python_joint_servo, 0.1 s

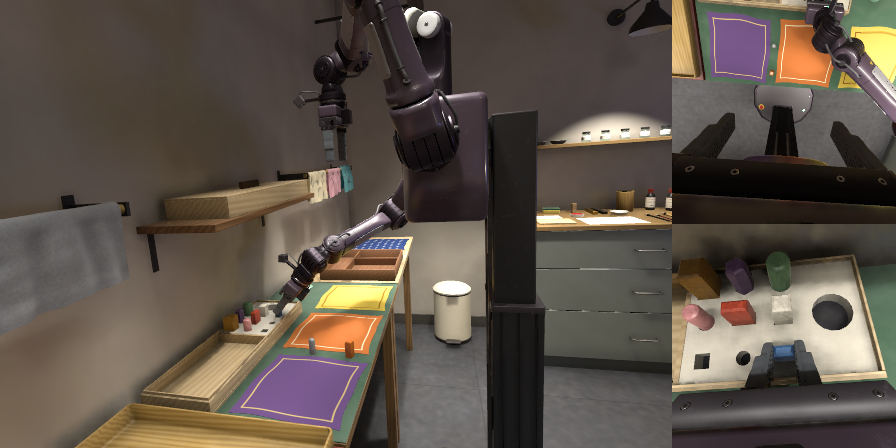R joints 30 30 -66 89 -5 -57 -106, 564 -84 60, 64 1 -77, 1 -100 -1, 23. L joints 165 19 -111 117 -56 64 -165, 307 20 527, 0 0 -100, 0 -100 0, 110. Torso joints 802. Base. Camera 39 978 519, 28 -95 -17, -96 -27 -7
right.servo_j([0.530, 0.527, -1.159, 1.554, -0.085, -0.988, -1.859])
right.gripper.move(0.023)
left.servo_j([2.878, 0.335, -1.944, 2.051, -0.978, 1.122, -2.877])
left.gripper.move(0.110)
torso.move(0.802)
base.move(0.000, 0.000, 0.000)

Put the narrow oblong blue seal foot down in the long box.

right.gripper.move(0.033)
